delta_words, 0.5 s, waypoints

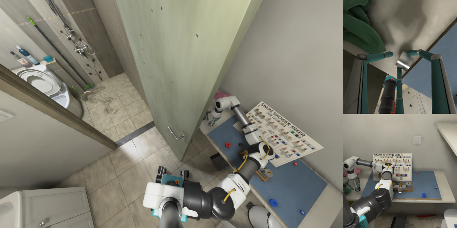R 352 939 468, 0 100 0, 64 0 -77, 51, tips 0 -29 198, 29 15 199, -30 15 199. Base. Camera 1832, 0 86 51, 100 1 0

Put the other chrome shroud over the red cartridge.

R up 13 tipaway 0 open 2t500496501i499502500m502502500 B500501500
